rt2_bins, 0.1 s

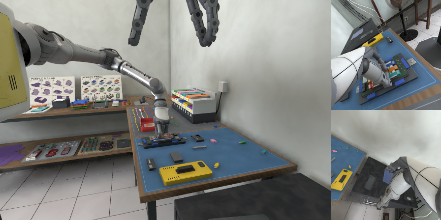R 513 -69 409, 0 0 -100, 100 0 0, 104, tips 9 -10 133, 25 112 135, 7 113 135, -11 113 131. L 481 388 25, -12 -2 -99, -23 97 0, 0, tips 18 -38 118, 20 -61 119, 7 -47 69, -11 -44 62. Base. Camera 491 -381 364, 4 97 -25, 100 -4 -2

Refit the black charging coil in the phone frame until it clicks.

0 128 128 128 128 128 128 0 128 128 128 128 128 128 128 128 128 128 128 128 128 128 129 128 128 128 255 128 128 128 128 127 129 128 128 129 128 128 129 128 128 128
